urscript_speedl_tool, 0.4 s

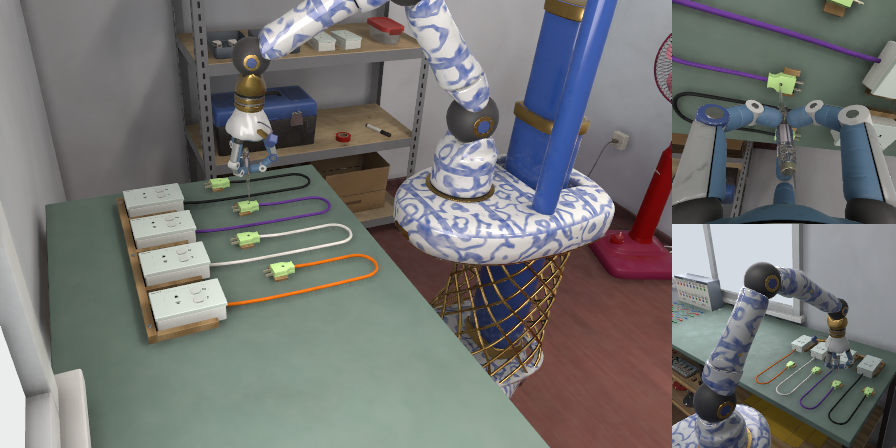R -162 591 1109, -7 100 1, -99 -6 -11, 8, tips 0 -11 131, 9 7 131, -11 7 131. Base. Camera 686, 3 54 84, 100 -5 0

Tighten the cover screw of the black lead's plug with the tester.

speedl(in_tool([0.000, 0.002, -0.022, 0.00, 0.02, -0.26]), a=5)
rq_move(255)
set_thumb([0.000, 0.000, 0.000])
set_index([0.000, 0.000, 0.000])
set_middle([0.002, 0.000, -0.002])
set_base([0.000, 0.000, 0.000])
